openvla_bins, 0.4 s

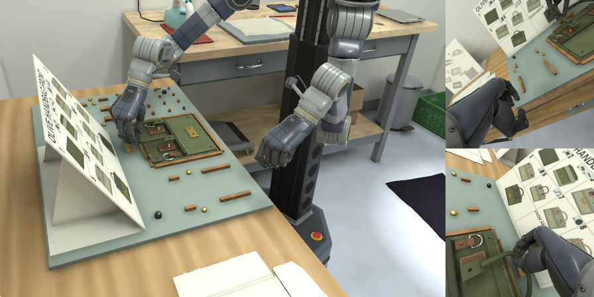R -240 -28 1093, -3 83 56, -44 50 -75, 5, tips 15 36 124, 24 56 126, 7 56 125, -10 42 56, -22 42 51. L 126 43 975, -4 83 55, 87 -24 43, 10, tips 18 -29 107, 17 -65 108, 7 -43 74, -10 -40 66, -21 -39 60. Base. Camera 640, 4 -84 -55

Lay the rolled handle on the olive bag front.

128 134 120 128 127 128 0 128 128 128 128 128 128 128 128 128 128 128 128 128 128 128 128 128 128 128 128 128 28 128 128 128 128 128 128 128 128 128 128 128 128 128 128 128 128 128 128
